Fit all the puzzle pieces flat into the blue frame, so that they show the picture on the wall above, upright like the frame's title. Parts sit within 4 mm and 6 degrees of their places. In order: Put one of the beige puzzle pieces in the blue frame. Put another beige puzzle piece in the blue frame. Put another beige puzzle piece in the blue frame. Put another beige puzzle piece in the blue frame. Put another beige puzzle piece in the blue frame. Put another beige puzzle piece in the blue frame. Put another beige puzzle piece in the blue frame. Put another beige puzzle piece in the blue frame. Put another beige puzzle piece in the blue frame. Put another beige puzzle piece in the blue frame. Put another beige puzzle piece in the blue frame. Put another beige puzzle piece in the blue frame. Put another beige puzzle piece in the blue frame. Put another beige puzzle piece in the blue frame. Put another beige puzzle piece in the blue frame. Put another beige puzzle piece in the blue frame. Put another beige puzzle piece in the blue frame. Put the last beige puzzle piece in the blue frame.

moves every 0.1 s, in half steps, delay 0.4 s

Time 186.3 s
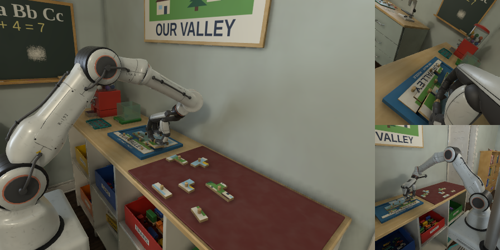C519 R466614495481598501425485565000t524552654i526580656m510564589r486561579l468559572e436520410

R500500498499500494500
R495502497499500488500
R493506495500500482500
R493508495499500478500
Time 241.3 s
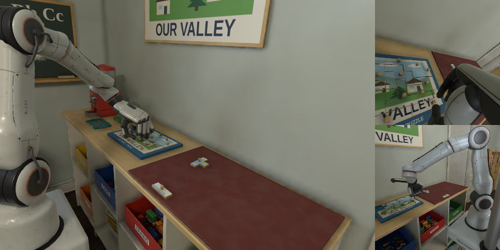C519 R449607481503600500600497491008t524545654i525587656m509561605r486557594l470556584e397500388

R557500374498538500500
R558500376498538500500
R558500376498538500500
R554500379498538498500
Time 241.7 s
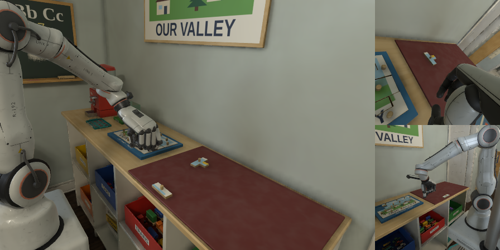C519 R463607451501600501591499459008t524545654i525587656m509561605r486557594l470556584e395498373

R549504390498534498500
R543510408496528499500
R530520436496520499500
R519526459498514498500
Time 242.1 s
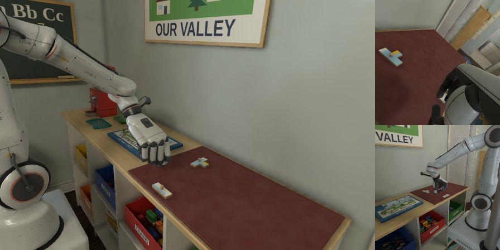C519 R474607427500600502579501439008t524545654i525587656m509561605r486557594l470556584e392498366

R510518481
hold
R500500500
R500500500498500498500
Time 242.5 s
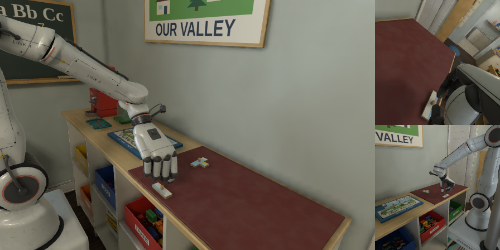C519 R482611409500600502565502424008t524545654i525587656m509561605r486557594l470556584e390498366

hold
hold
hold
hold
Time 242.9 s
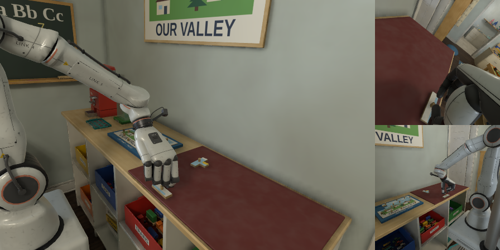C519 R482612408500600501565500424008t524545654i525587656m509561605r486557594l470556584e391498367

R500500500
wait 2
R500514500
R500526500
R500530498
R500522498t500503500i500498500
R500512500t500505500i500496500
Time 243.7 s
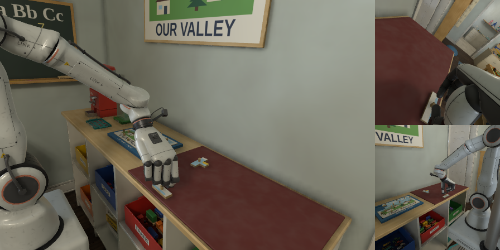C519 R482612408501600500565500424008t524545654i525587656m509561605r486557594l470556584e391498367

hold
Rt500503500i500496500
Rt500503500i500496500
Ri500496500
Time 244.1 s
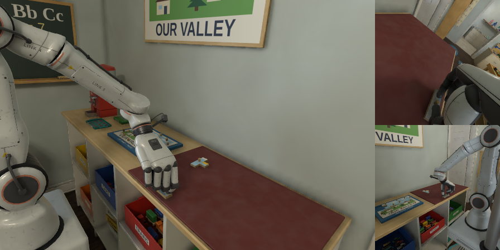C519 R483618408501600500565500424006t524547654i525587656m509561605r486557594l470556584e394498370

Rt500503500i500495500
Rt500499500i500499500
Rt500502499i500498499m500500498r500500499l500500499
Rt501504497i501496497m500499495r500500496l501500496
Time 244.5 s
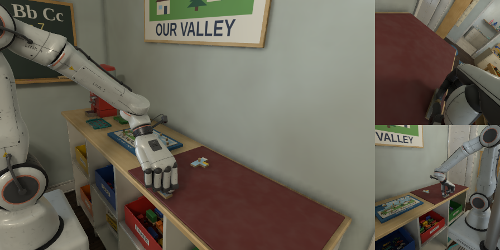C519 R483618409501600500565500424000t524551655i526582656m509561605r486557594l470556584e394498370

Rt501505497l501501496
Rt501506498i501495498m500500495r500500496l501501496
R500494498m500500495r500500496l501501496
R500486498r500500496
R500474500i501495498m500500496r500501496l500501497
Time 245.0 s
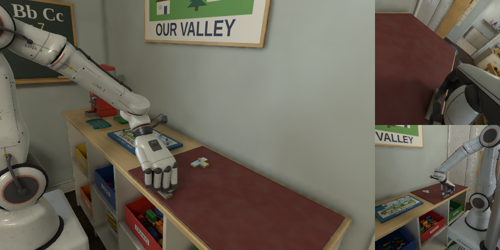C519 R482618409501600500565500424000t524552654i526580656m509561601r486557590l470556581e394498370

R500466502m500500496r500501496l500501497
R498464509500496500500
R494468518500494500500m500501496r499501496l500501497
R486474538500488500500
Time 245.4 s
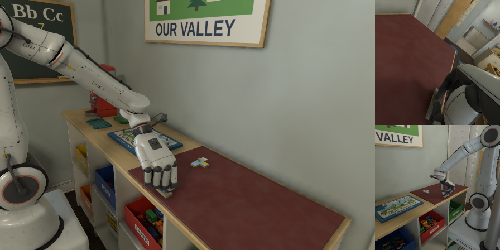C519 R482615408501600500565500424000t525552654i526580656m509561596r486557586l470557577e393498369

R481482560500480500500
R474492584500474500500i501494497m500502498r500502498l500501498
R468498602500468502500
R463500615500462502500
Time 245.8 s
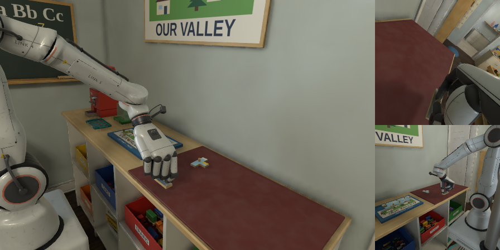C519 R481608413501600500569500428000t525552654i526580656m509562591r486558581l469558574e391498366

R460500622502460502500
R460500622502460502500
R463498623502460502500
R461500626502460502500
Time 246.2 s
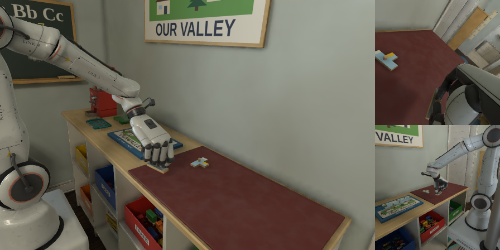C519 R475607431501600499582499442000t525552654i526580656m509564589r486560580l469559572e393498368

R460500622505460503500
R462500622505460503500
R461498626504458501500
R461498626504458501500
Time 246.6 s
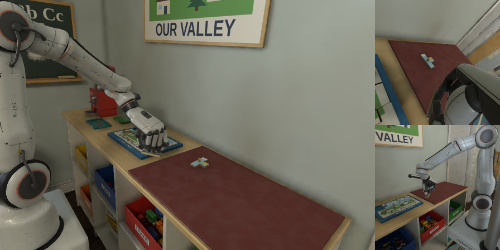C519 R465607462501600498596498472000t525552654i526580656m509564589r486560579l469559572e398499380

R461498624504458501500
R463500623504460501500
R462500622504460501500
R461498624504460501500
